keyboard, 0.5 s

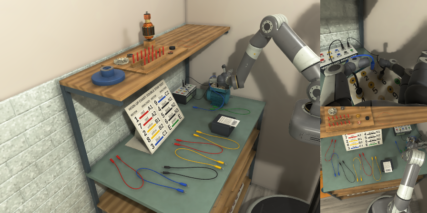R 363 720 1643, -27 28 92, 95 -6 30, 23, tips 0 -23 158, 30 124 158, 0 24 160, -30 124 157. Base. Camera 910, -3 49 87, 100 6 0

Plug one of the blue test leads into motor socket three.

> d10 r25 s37 thumb 0 2 1 middle 0 -2 1
